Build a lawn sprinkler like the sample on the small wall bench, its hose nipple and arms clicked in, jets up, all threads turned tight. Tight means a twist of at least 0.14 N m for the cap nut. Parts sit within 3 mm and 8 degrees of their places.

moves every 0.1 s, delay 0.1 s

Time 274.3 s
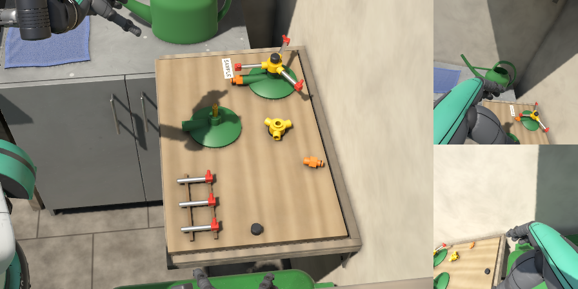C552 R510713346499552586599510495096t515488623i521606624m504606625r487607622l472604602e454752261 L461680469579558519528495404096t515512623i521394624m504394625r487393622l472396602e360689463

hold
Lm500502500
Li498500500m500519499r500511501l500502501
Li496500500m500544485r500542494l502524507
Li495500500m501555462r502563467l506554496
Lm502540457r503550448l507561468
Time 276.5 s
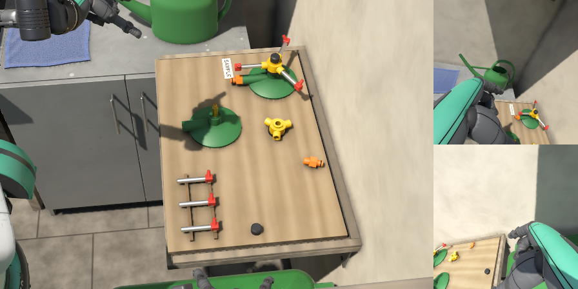C552 R510713346499552586599510495072t515488623i515605624m506544575r490540567l478539560e454752261 L462682468579559516524495403067t515509624i515397625m506456574r490460566l479461560e360690464

L513532486500524504500t500489500i500512500
L516537483501528505500t500491499i500510499e507543524
L518538481501529505500t500492500i500505500e505540519
L518539480502530505500i500504500e500533511
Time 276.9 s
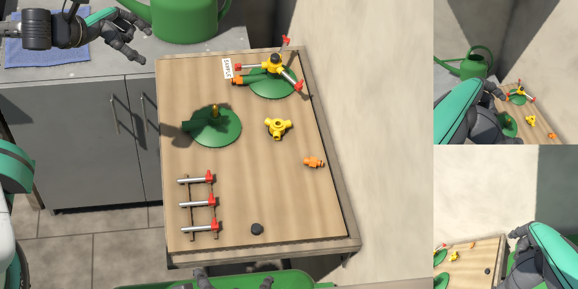C552 R510714346499552586599510495072t515488623i515606624m506544574r490540566l479539560e454752261 L468697461576564488487496401045t515495624i516413625m506456574r490460566l479461560e362706474

L518539479503530505500t500495500i500506500r500500499e495523505
L518539480503529504500t500486499i500516499m500500497r500500497l500499498
L518539481503529504500t500497500i500504500m500500499r500500499l500499500
L519540481504530504500t500504500i500494500m500500501r500500501l500500501
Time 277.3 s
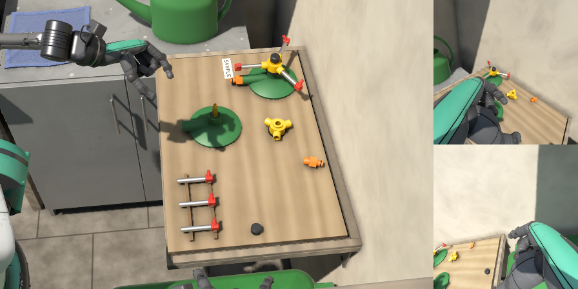C552 R510713346499552586599510495072t515488623i515606624m506544574r490540566l479539560e454752261 L475714450559570460446497416029t515485624i515424625m506456573r490460565l479461558e361716477

L520540480504530503500
L520540480504529503500
L519540480505529502500
L519540480505529502500
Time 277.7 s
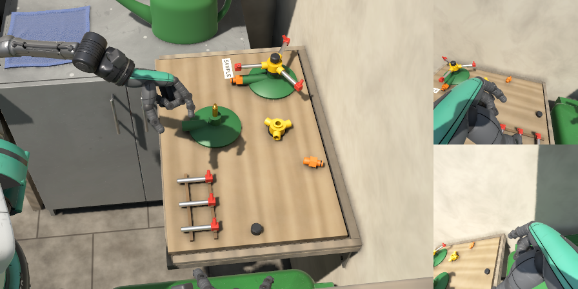C552 R510713346500552586599510494072t515488623i515606624m506544574r490540566l479539560e454752261 L483731440533575443414498448040t515491624i515415625m506456574r490460566l479461560e366720480

L520540479505529501500
L519537480505527500500
L516532482505524500500
L512526485504520499500
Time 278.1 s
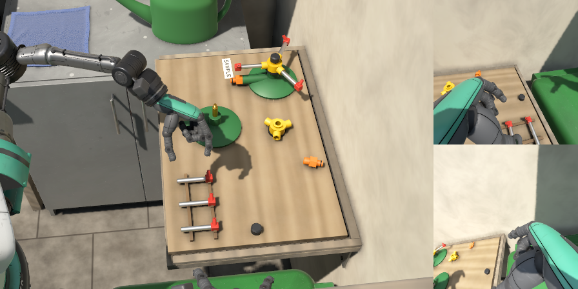C552 R510714346500552586599510494072t515488623i515606624m506544574r490540566l479539560e454752261 L490748431507580440401499488040t515491624i515415625m506456574r490460566l479461560e381726483

L509520489503515499500
L505512494502509499500
R499499500
L500500499
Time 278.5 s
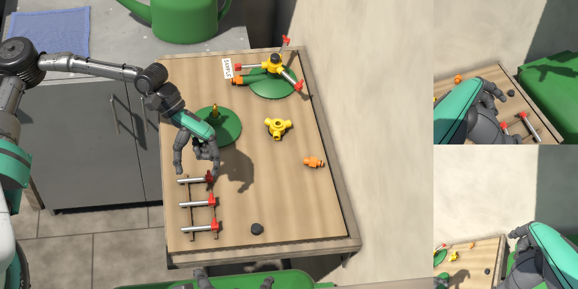C552 R510714346499552586599510494072t515488623i515606624m506544574r490540566l479539560e454752261 L493756427496582443400500508040t515491624i515415625m506456574r490460566l479461560e391730484

hold
hold
hold
R500499500 L499498500
R499492500e495485491 L499492500e500495500
